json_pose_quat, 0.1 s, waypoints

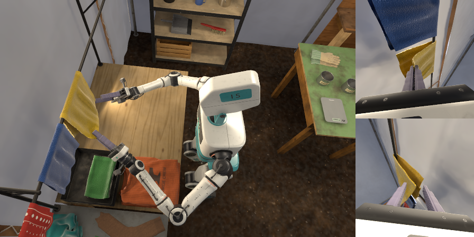R 680 -131 1206, 61 54 58, 71 -6 -70, 56. L 664 88 1251, 74 -53 42, -47 4 88, 3. Base. Camera 346 544 2304, -6 -45 -89, -100 3 6
{"right": {"position": [0.680, -0.131, 1.206], "rotation": [0.682, -0.452, 0.070, -0.570], "gripper": 0.056}, "left": {"position": [0.664, 0.088, 1.251], "rotation": [0.697, 0.508, 0.186, 0.472], "gripper": 0.003}, "base": [0.000, 0.000, 0.000]}

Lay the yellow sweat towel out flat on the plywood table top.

{"right": {"position": [0.681, -0.127, 1.211], "rotation": [0.683, -0.455, 0.068, -0.568]}, "left": {"rotation": [0.697, 0.508, 0.186, 0.471], "gripper": 0.000}}
